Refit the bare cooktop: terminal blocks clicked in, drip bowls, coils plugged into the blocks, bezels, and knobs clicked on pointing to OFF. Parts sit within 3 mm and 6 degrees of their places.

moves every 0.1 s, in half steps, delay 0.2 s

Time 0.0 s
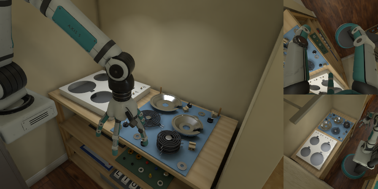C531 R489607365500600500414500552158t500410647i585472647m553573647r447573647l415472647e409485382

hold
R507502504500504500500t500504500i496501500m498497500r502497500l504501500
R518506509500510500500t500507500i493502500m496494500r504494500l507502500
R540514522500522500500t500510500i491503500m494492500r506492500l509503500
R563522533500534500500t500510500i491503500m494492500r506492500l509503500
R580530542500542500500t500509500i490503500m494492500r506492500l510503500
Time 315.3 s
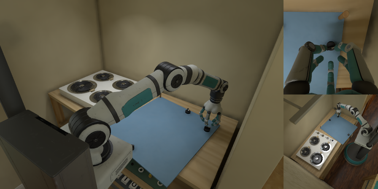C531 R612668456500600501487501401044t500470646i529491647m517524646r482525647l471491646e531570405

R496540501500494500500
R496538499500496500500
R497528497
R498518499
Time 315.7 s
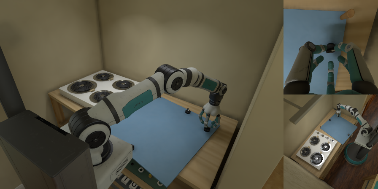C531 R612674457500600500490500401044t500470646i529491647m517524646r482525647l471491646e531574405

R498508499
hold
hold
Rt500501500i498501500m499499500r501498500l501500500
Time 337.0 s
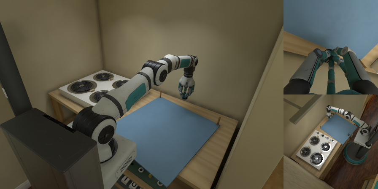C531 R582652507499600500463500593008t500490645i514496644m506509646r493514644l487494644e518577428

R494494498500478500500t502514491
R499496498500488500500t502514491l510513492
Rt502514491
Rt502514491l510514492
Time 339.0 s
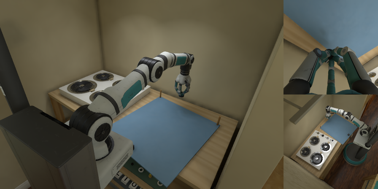C531 R575651512500600500440500580008t500490645i514496644m506509646r493514644l487494644e511574433

Rt503514491l508516492 B506559500
Rt503514491 B506563500
Rt503514491 B507566500
Rt503514491 B507567500
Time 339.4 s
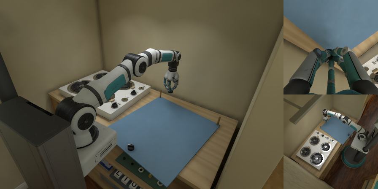C531 R556651526500600500440500580008t500490645i514496644m506509646r493514644l487494644e493574447

Rt503514491 B507566500
Rt503514491r500481491 B506563500
Rt503514491i482507488 B505559499
Rt503514491r499481491 B505554500
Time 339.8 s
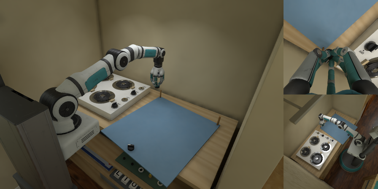C531 R533651545500600500440500580008t500490645i514496644m506509646r493514644l486494644e469574465

Rt503514491 B505547500
Rt503514491 B504538500
Rt503514491l508517492 B503529500
Rt503515491 B502519500
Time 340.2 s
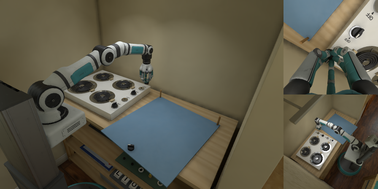C531 R513650559500600500440500580008t500490645i514496644m506509646r492514645l486494644e450574480

Rt503515491 B501509500
Rt504515491
Rt504515490
Rt504515490
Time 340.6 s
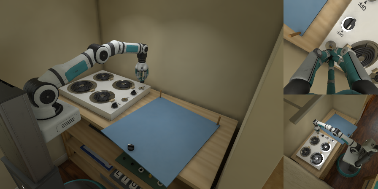C531 R506650565500600500440500580008t500490645i514496644m506509646r492514645l486494644e443574485

Rt504514490
Rt504514490
Rt504514490
Rt504514491
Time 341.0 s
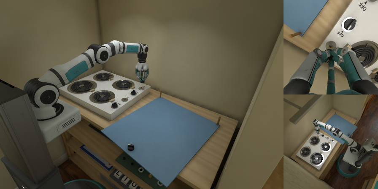C531 R507651564500600500440500580008t500490645i514496644m506509646r492514645l486495644e443574485

Rt504514491r499480491
Rt504514491m498477486
Rt504514491l507518492
Rt504514491
Rt504514491r498480490
Rt504514491
Rt504514491
Rt504514491
R499506498t504514491
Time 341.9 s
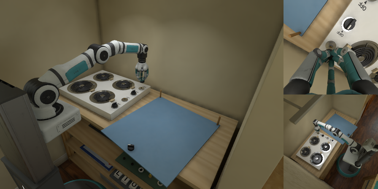C531 R506651564500600500440500580008t500490645i514496644m506509646r492514645l486495644e443574485

R497520497499500502500t504514491
R495534496499500504500t504514491
R495542496t504514491
R497538497501500502500t504514491
R497532497t504514491
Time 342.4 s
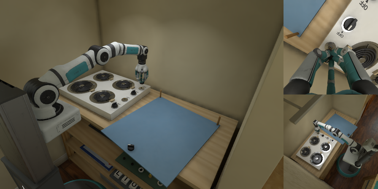C531 R506655564499600499440500580008t500490645i514496644m506509646r492514645l486495644e444577486

R499522496t504514491
R499514498t504514491
R499506498t504514491
Rt504514491
